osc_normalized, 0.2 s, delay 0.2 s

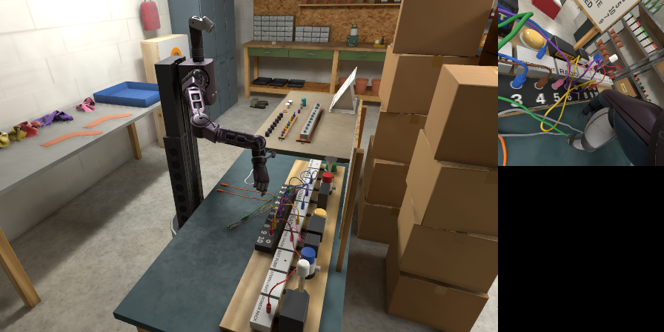R 459 -555 103, -17 -6 -98, 44 -90 -2, 18, tips 13 18 105, 12 60 106, 6 37 62, -8 34 55, -18 33 50. Base. Camera 601 -1607 838, -15 85 -50, 99 17 -2

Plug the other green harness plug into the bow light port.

[-0.039, -0.049, -0.041, -0.109, 0.165, 0.122, 0.56, 0.000, 0.000, 0.000, 0.000, 0.000, 0.000, 0.000, 0.000, 0.000, 0.000, 0.000, 0.000, 0.000, 0.000, 0.000, 0.000, 0.000, 0.000]
